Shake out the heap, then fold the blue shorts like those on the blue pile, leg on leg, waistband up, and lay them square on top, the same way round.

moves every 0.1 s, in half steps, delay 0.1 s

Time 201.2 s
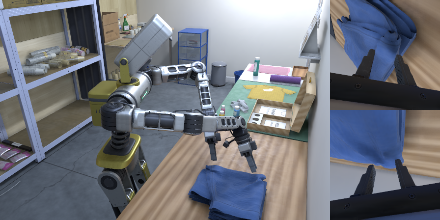C526 R592692505532584455535533588040e521624487 L551694529507575434527562574040e539617625

R472446508508502501500 L492460537509502499500e485474535
R463444499515506500500 L486462538521506494500e487464527
R449444488516506501500 L478462537526508491500
R441444481516506501500 L471460537526508491500
R433446479518506504500 L470460537528506492500
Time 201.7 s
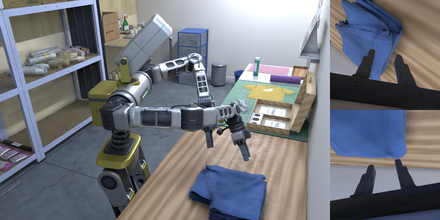C526 R580678504531588465538522590040e518611470 L547684538508585448534547581040e535606632

R428446477518506504500 L468462534527506494500
R424450474518506504500 L468462530525508493500
R422452475518508504500 L470462528526508491500
R423456480515506505500 L477464526525504495500e490452486
R423458486512502508500 L482464524520502498500e487456488
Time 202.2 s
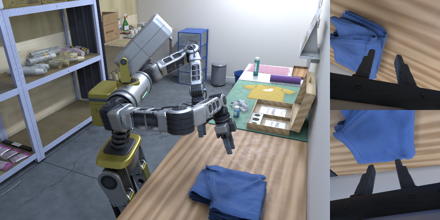C526 R560663497527594478542509590040e506603449 L539673547512594469541523588040e532593630

R423462490512500510500 L485466520517502499500
R426466495511500512500 L490466520517500499500
R427470498511502512500 L496468520519500500500
R430472503512502510500 L501470517519502500500
R429474505512502510500 L501470515517502499500
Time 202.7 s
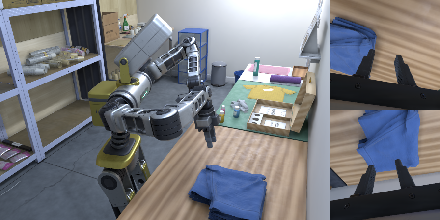C526 R539654496519598489543502590040e496600438 L536664552513598486542508590040e529584628

R433474506512500510500 L503470516517500499500
R455482504 L503480511511500499500
R483494501503500505500 L501492504504500499500
hold
hold
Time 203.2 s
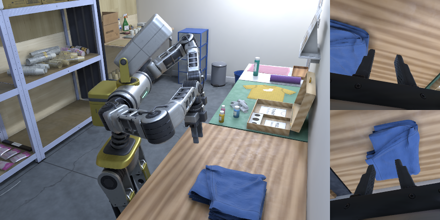C526 R529650497514599494543500590040e492599435 L537659555513599494543500590040e528581626

hold
hold
R500500500500500500540 L500502500500500500540
R500500500500500500540 L500500500500500500540
R500500500500500500540 L500500500500500500540
R500500500500500500534 L500500500500500500530
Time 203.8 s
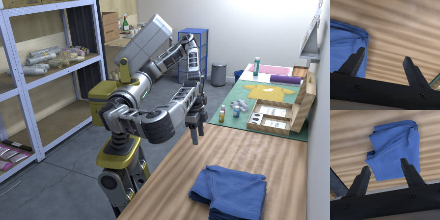C526 R529650497513599494543500590085e492599435 L537659555513599494543500590095e528581626

hold
hold
hold
hold
hold
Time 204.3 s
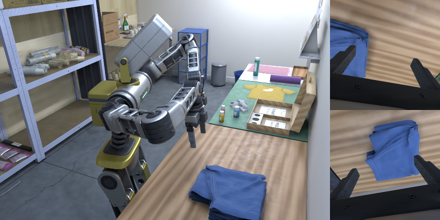C526 R529650497513599494543500590110e492599435 L537660555513599494543500590110e528581626

hold
hold
hold
hold
hold
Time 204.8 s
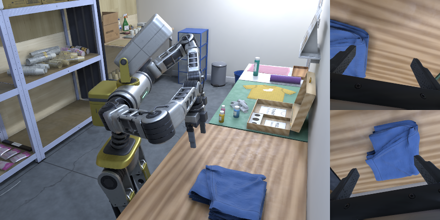C526 R529650497513599494543500590110e492599435 L537660555513599494543500590110e528581626

done
